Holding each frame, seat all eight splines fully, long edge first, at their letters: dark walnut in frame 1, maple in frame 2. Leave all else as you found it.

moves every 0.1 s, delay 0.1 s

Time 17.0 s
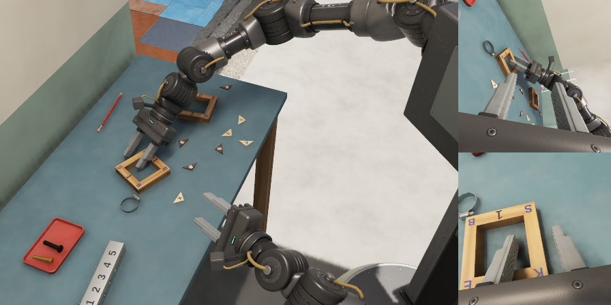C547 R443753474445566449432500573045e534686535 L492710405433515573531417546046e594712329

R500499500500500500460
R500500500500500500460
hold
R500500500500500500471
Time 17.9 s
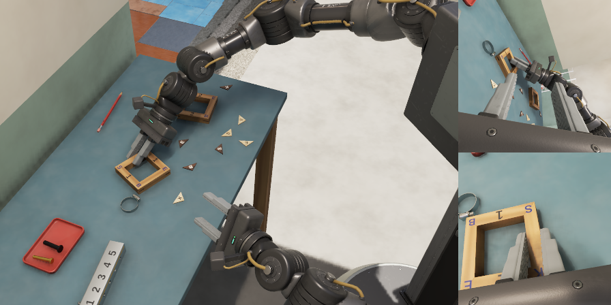C547 R443753474445566449432500573016e534686535 L492710405433515573531417546046e594712329

R501466494500499500500 L487512516511491492500
R503460487500497500500 L483515520515488491500
R506459473500494500500 L479519525520486490500
R509465459500491500500 L477522527523485490500
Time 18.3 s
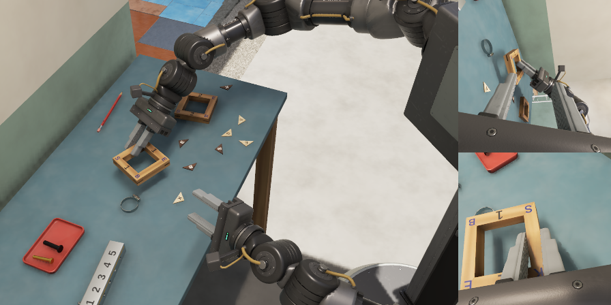C547 R443740471446566448430500571016e533681538 L486715411426511566517408534046e594717339

R511472449500489500500 L478521527523486491500
R511477446500489500500 L481518523520488492500
R511480449500489500500 L486513516515491495500
R511481452500490500500 L490509511511494497500
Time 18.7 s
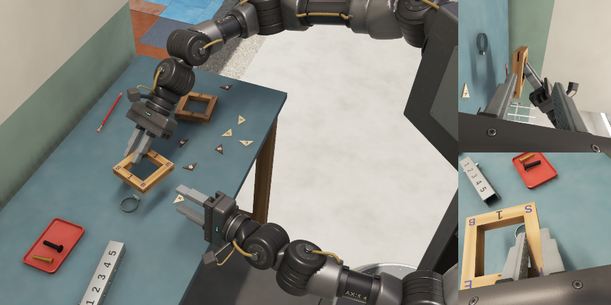C547 R447729451454566441421499561016e528677533 L478723421417503555502400508046e595722359

R509485463500492499500 L495505505506496499500
R506490474500495499500
R503495487499497500500
L500499500500500500500
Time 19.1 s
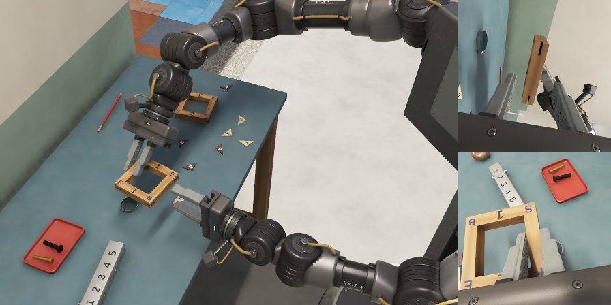C547 R451724438460567437415500553016e524676525 L476725423414500552500400500046e595722366

hold
hold
hold
R505499497
